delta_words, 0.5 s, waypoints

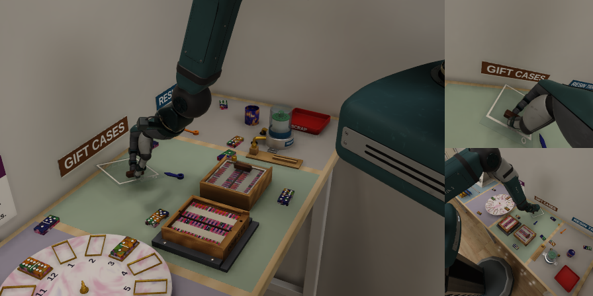R -193 551 869, -29 94 -19, -54 0 84, 2, tips 16 32 125, 16 55 126, 6 44 66. Base. Camera 599, 0 50 87, 100 0 0

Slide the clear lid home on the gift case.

R up 80 tipaway 0 close 2t501508498i501493498m500500500 B500500500
